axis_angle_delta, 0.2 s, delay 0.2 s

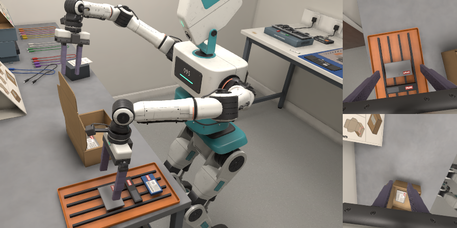R 581 -226 1107, 21 17 -96, -98 -1 -21, 45. L 621 298 959, 17 -2 -98, -9 -100 1, 126. Base. Camera 886 1015 1708, -47 -70 -54, -85 51 8

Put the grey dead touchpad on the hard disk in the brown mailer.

right position: 0.0 0.0 0.0
left position: 0.2 0.1 -0.3; rotation: 0.80 0.30 -0.52 0.6
base: 0.0 0.0 0.0
